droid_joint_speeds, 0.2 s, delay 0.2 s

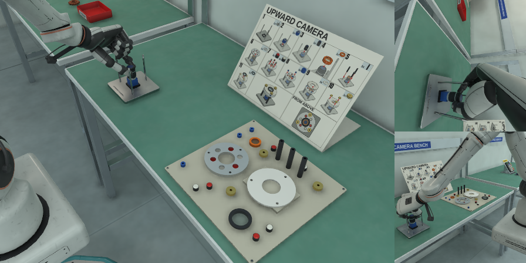R joints -48 25 113 -103 38 60, 591 358 78, 47 -44 -77, 70 71 1, 14, tips 22 41 176, 22 89 178, 9 64 89, -14 61 79, -31 60 72. Torso joints 503. Camera 101 -565 720, 48 56 -68, 76 -65 0

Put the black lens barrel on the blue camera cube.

[-0.29, 0.55, -0.90, 1.08, 1.45, -0.80, 1.00, 0.000, 0.000, 0.000, 0.000, 0.000, 0.000, 0.000, 0.000, 0.000, 0.000, 0.000, 0.000, 0.000, 0.000, 0.000, 0.000]
